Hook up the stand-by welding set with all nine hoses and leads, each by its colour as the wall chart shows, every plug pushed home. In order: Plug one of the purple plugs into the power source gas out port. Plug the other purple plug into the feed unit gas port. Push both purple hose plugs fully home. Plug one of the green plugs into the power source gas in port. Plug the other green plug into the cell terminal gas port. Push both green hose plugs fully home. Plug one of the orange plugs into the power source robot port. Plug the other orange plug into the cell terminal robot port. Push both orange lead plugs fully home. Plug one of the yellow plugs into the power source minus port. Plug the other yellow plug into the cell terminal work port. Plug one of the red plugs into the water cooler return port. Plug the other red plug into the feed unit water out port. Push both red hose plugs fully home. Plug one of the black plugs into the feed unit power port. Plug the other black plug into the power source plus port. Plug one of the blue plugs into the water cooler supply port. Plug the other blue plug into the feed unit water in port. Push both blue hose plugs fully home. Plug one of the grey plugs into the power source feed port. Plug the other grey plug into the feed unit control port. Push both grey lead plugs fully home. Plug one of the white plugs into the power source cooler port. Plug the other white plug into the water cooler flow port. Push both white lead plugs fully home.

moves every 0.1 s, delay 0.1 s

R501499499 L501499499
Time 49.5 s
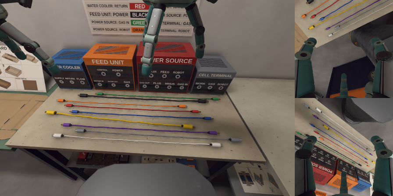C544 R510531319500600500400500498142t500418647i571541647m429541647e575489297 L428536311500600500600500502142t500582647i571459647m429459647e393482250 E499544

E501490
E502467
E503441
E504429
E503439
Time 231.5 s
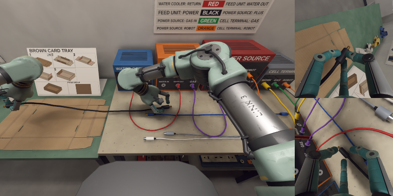C545 R521616355563576512425565486035t500475647i522513646m478513647e544542324 L353600342429570492430429491016t500513645i516492646m485491646e369549281 E500545

R509515516499500500500t500502500i497499500m502499500
R511521519t500504499i495497498m505497498
R510524517t500500501i501500501m499500501
R508524512
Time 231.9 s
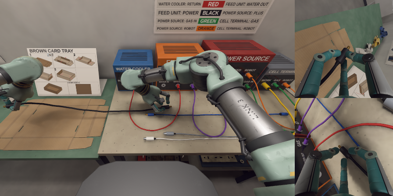C545 R523622360563577511425564486026t500479646i518510645m482510646e545550325 L353601342429570492430429491016t500513645i516492646m485491646e369550281 E500545

R505519506t500498501
R503514502
hold
R501503499t500505500i497498500m504498500
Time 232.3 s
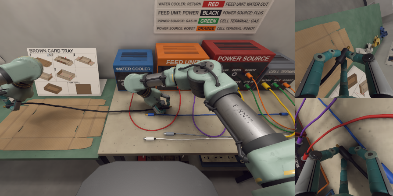C545 R524628362563576511425564486029t500477647i520510646m481510646e545555325 L353601342429570492430429491016t500513645i516492646m485491646e369550281 E500545

R501502499i495498501
Rt500506500m504499501
R501502499t500500499i498501500m504499500
Rt500504498i496500498m503499498
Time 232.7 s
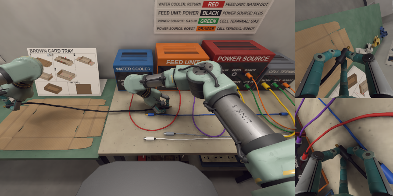C545 R524628362563576512425565486022t500480648i517508647m483508647e545556325 L353601342429570492430429491016t500513645i516492646m485491646e369550281 E500545

Rt500509496i490496495m509496495
Rt500515494i484493492m514494492
Rt500515493i483493491m515493492
R501500498i484493492
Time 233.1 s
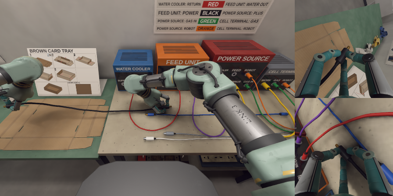C545 R524628363564576512425565486019t500481647i516507646m485507645e545556325 L353601342429570492430429491016t500513645i516492646m485491646e369550281 E500545

R500498498500500500500t500514494
R500495498500500498500
R499492498501500496500
R498489498501500495500
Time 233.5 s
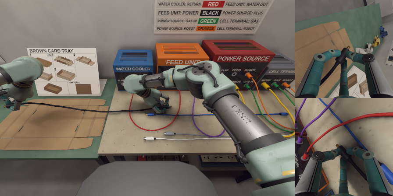C545 R524627362565575512427566486016t500486645i516507646m485507645e543555325 L353601342429570492430429491016t500513645i516492646m485491646e369550281 E500545

R497487498502500494500t500508496i483492491m516493491
R497486498502500494500t500505497m517494491
R499489498
Rt500505498i482493491
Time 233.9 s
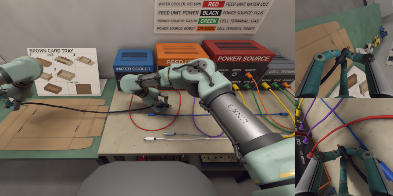C545 R523624362569571513430570487015t500488644i516507646m485506645e540553324 L353601342429570492430429491016t500513645i516492646m485491646e369550281 E500545

R501496498500500499500
R501497499m518495492
Rm518496491
Ri482494490
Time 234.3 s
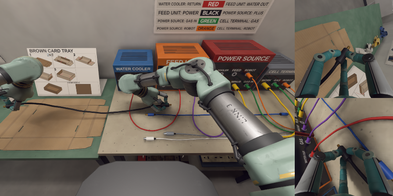C545 R523623362570570513431571487015t500487644i516507646m485506646e539552324 L353601342429570492430429491016t500513645i516492646m485491646e369550281 E500545

R501497498i481494490
R501489498500499500500 L502498498500501500500
R500480498500498500500m518496491 L502498498500502500500
R500469498500497500500t500504498i481495490 L503498498500504500500
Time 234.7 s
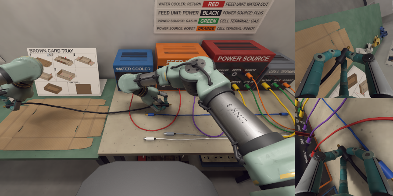C545 R523621362570570514432572486015t500488644i516507646m485507646e539551324 L353601342429570492430429492016t500513645i516492646m485491646e369550281 E500545

R499462498500497500500 L503498498500505500500
R499459498501496500500m518497491 L503498498501505500500
R500460498500496500500 L503498498501505500500
R500467498
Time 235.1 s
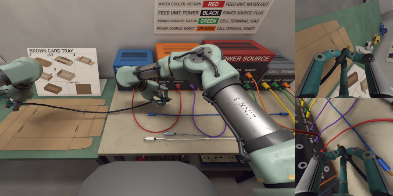C545 R522610362570570517432572484015t500488644i516508646m485507646e540541323 L353601342429570496430429495016t500513645i516492646m485491646e368550279 E500545

R500475498500498500500t500503499 L503498499500503500500
R500484499m519497491
Ri481495490
hold
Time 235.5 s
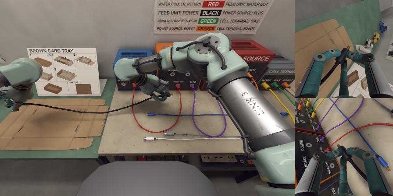C545 R522604362570570518432572483015t500488644i516508646m485507646e541537323 L353601342429570498430429497016t500513645i516492646m485491646e368550279 E500545

Rt500502499
hold
Rm519497490
hold
B500496500
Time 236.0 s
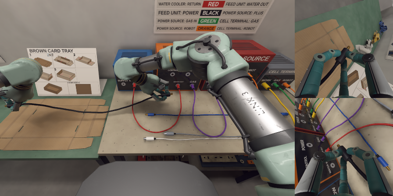C545 R522604362570570518433572483015t500488644i516508646m485508646e540536323 L353601342429570498430429497016t500513645i516492646m485491646e368550279 E500545

Rt500501500i480495490 B500485500
B500469500
B500454500
Rm520498490 B500443500
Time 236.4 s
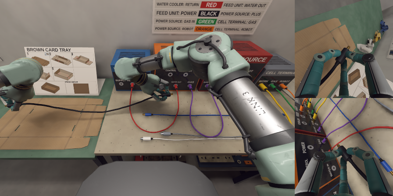C545 R524604362570569518433572483015t500487645i516508646m485508646e545536323 L355601342429570498430429497016t500513645i516492646m485491646e371550279 E500545

B500438500
Ri480496489 B500437500
B500441500
Ri479496489 B500450500
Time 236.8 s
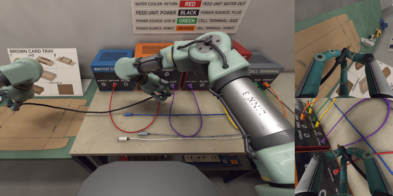C545 R522604362569570518432571483015t500487645i516508646m485508646e537536323 L353600342428570498430428497016t500513645i516492646m485491646e364550279 E500545

Rm519497490 B500462500
B500477499
hold
hold
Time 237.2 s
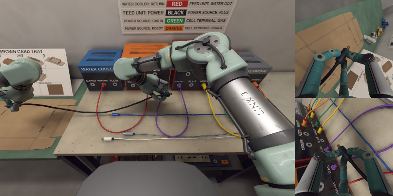C545 R521604362569570518432571483015t500488645i516509646m485508646e537536323 L352600342428570498430428497016t500513645i516492646m485491646e365550278 E500545

hold
hold
hold
hold
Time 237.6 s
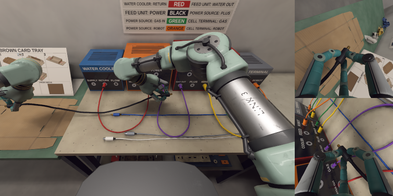C545 R522604362570569518433572483015t500488645i516509646m485508646e541536323 L354601342429570498430429497016t500513645i516492646m485491646e369550278 E500545

hold
hold
hold
hold
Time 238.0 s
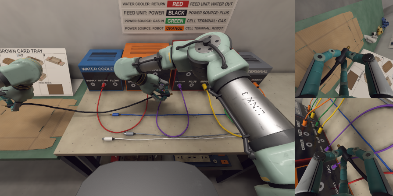C545 R522604362570570518433572483015t500488645i516509646m485508646e540536323 L353601342429570498430429497016t500513645i516492646m485491646e368550278 E500545

hold
hold
hold
hold
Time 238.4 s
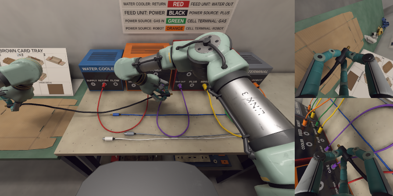C545 R522604362570570518433572483015t500488645i516509646m485508646e541536323 L353601342429570498430429497016t500513645i516492646m485491646e368550278 E500545

R504495498500497500500 L511494499500504500500
R507490498501494500500 L521491500500507500500
R511485498501490500500 L534486500501512500500
R514482498501488500500 L544483501501515500500
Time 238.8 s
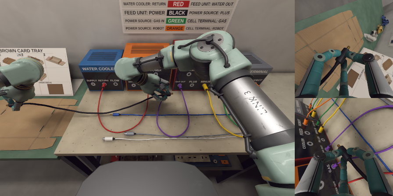C545 R523602362569569521434572480015t500488645i516509646m485508646e544534323 L358599342429570502430429501016t500513645i516492646m485491646e368549278 E500545

R517478497501485500500 L554479502501519500500
R519476497501483500500 L561477502501521500500
R521473497502481500500 L566475503501524500500
R522472497502480500500 L569474502501525500500
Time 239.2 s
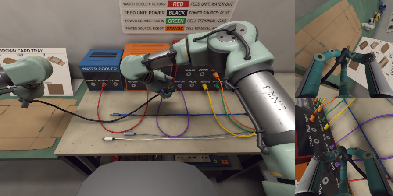C545 R528596362564569533438572470015t500488645i516509646m485508646e553529322 L375593344431570518432429515016t500513645i516492646m485491646e369546281 E500545

R522471497502479500500 L571473503501526500500
R522470497502479499500 L572473503501525500500
R522470498502479499500e550498493 L572473503501526500500
R523470498502479499500e551503492 L572473503501526500500
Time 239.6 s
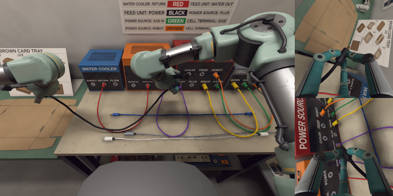C545 R533588362557568547445573460015t500488645i516509646m485508646e564526321 L393586346437569534437428530016t500513645i516492646m485491646e372541285 E500545

R523471498502480500500 L571473503501526500500
R524472498501480500500 L571474503501525500500
R524474498501480500500 L572475503501525500500
R524477498502480499500 L572478503501524500500e532490530
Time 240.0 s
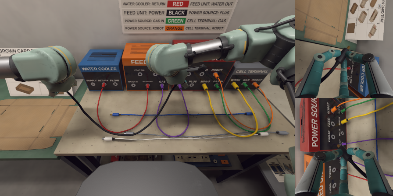C545 R540579362543567560456574449015t500488645i516509646m485508646e583527317 L418578348450569553449428546016t500513645i516492646m485491646e381534294 E500545

R524480498502481499500 L573481503501523500500
R524484498502482499500 L573485502501522500500
R524488498502484500500 L574489502501521500500
R525492498501485500500 L574493501501520500500
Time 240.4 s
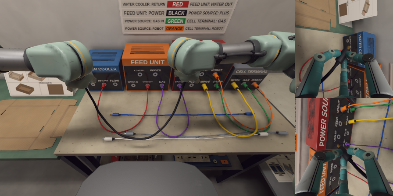C545 R546574362533566568467575443015t500488645i516509646m485508646e595531314 L437574350462568563460427555016t500513645i516492646m485491646e389531301 E500545

R525495498501486500500 L575495501501519500500e549502532
R525496498502486500500 L575497501501518500500e551505531
R525498498502486500500 L575498500501518500500e552510530
R524498498502486500500e535537476 L575498501501517500500e553512528
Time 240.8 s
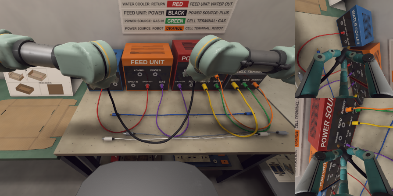C545 R553573362522565573476576439015t500488645i516509646m485508646e607540308 L460572351475567570472426561016t500513645i516492646m485491646e403529310 E500545

R524498499502486499500e535534474 L575498500501517499500
R524499499501486499500 L575499501501517499500
R524499499501486499500 L573499501500517499500
R523501500501487500500 L571500503501517500500
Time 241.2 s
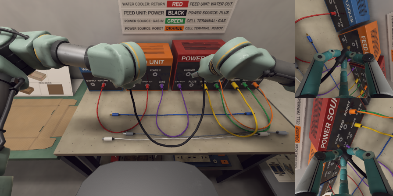C545 R560573363511564576485577438015t500488645i516509646m485508646e618550300 L483572352488567573483426565016t500513645i516492646m485491646e419532318 E500545

R520505502502488500500 L564503505501515500500e546533515
R517511505502489500500 L556506509501514500500e539542513
R514518508502491499500 L545510514501511500500
R510526512501493499500 L534514519500509499500
